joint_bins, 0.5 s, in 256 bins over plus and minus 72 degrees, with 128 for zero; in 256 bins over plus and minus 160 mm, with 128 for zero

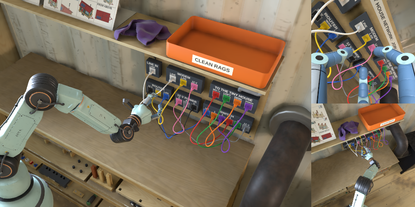R joints 50 25 110 -60 -64 98, 533 -358 307, 99 0 -12, 6 -87 49, 45, tips 0 -30 146, 27 16 147, -26 16 146. Torso joints 283. Base. Camera -338 -902 1298, 61 38 -70, 52 -85 0

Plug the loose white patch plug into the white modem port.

149 122 140 113 113 129 80 128 128 128 128 128 128 128 128 128 128 128 128 128
